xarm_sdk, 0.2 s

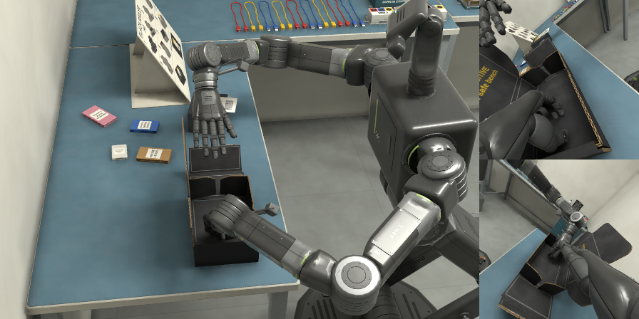R 504 -103 159, -2 15 -99, 0 99 15, 28, tips 56 104 74, 26 141 101, 4 153 102, -17 145 98, -40 124 85. L 497 124 17, -3 1 -100, -13 99 1, 25, tips 16 -27 124, 23 -67 125, 6 -67 125, -10 -41 65, -21 -40 58. Base. Camera 617 1182 1175, -10 -76 -64, -99 12 1
right.set_servo_cartesian([504.1, -102.9, 159.4, 171.5, -1.2, -179.9])
right.set_gripper_position(248)
right.move_thumb(55.9, 103.8, 74.2)
right.move_index(26.3, 140.6, 100.6)
right.move_middle(4.1, 153.0, 101.7)
right.move_ring(-17.4, 145.1, 97.6)
right.move_little(-39.9, 123.7, 84.6)
left.set_servo_cartesian([496.9, 123.9, 17.3, 179.3, -1.6, -172.6])
left.set_gripper_position(225)
left.move_thumb(15.5, -26.8, 123.8)
left.move_index(23.3, -67.1, 125.0)
left.move_middle(6.0, -67.3, 124.6)
left.move_ring(-9.9, -40.5, 64.6)
left.move_little(-21.3, -39.6, 58.2)
base.move(0.0, 0.0, 0.0)

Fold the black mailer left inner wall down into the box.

right.set_servo_cartesian([504.0, -103.6, 159.2, 171.4, -1.1, -179.9])
right.set_gripper_position(250)
right.move_thumb(55.1, 103.5, 74.2)
right.move_index(27.0, 143.3, 97.1)
right.move_middle(4.3, 153.2, 102.3)
right.move_ring(-18.2, 144.3, 98.4)
right.move_little(-40.0, 124.7, 83.8)
left.set_servo_cartesian([499.3, 94.3, 14.0, 179.5, -1.6, -172.7])
left.set_gripper_position(262)
left.move_thumb(14.6, -23.8, 124.8)
left.move_index(23.6, -69.3, 125.5)
left.move_middle(6.0, -69.3, 125.6)
left.move_ring(-9.9, -40.5, 66.6)
left.move_little(-21.3, -39.6, 59.2)
base.move(0.0, 0.1, 0.0)
